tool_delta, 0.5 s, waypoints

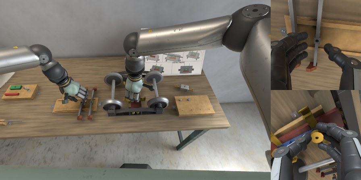R -2 560 366, 0 100 0, -37 0 -93, 20, tips 0 -17 144, 23 10 144, 0 20 147, -23 10 144. L -309 615 377, 12 99 0, -99 12 -5, 32, tips 0 25 145, 23 -24 146, 0 -24 147, -23 -24 146. Base. Head 1 54. Camera 677, 0 81 58, 100 0 0

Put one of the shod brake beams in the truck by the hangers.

R501502502500500632485t500509496i500500500m500488497r500500500 L500500499500500500501t500500500i500500500m500500500r500501500 B500500500 E500500
